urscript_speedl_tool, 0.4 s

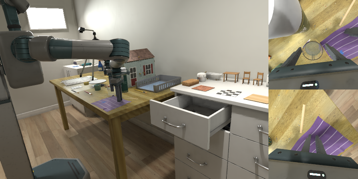R -142 395 1163, 0 100 0, -31 0 -95, 20. L -218 351 1338, 0 100 0, 20 0 -98, 108. Base. Camera 484, -2 27 96, 100 9 0

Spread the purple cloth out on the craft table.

speedl(in_tool([0.000, 0.000, 0.000, 0.00, 0.00, 0.00]), a=5) # right
rq_move(215) # right
speedl(in_tool([0.000, -0.001, -0.001, 0.00, 0.00, 0.00]), a=5) # left
rq_move(119) # left
set_base([0.000, 0.000, 0.000])
